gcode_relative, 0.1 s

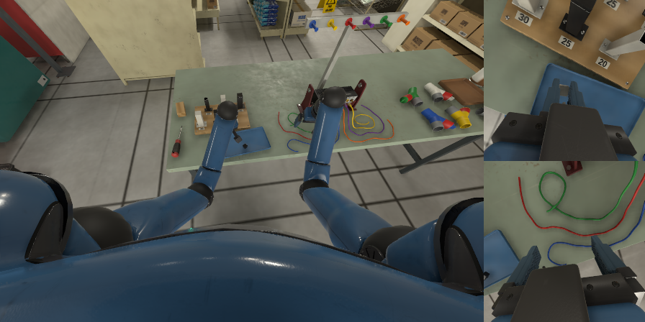R 623 -270 119, 34 0 -94, 0 -100 0, 94. L 596 117 61, 30 16 -94, 48 -88 0, 19. Camera 95 4 697, 48 3 -88, 6 -100 0

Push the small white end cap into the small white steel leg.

T2 G91 G1 X9.0 Y-2.1 Z17.4 A0.0 B0.2 C-2.0 S0.0
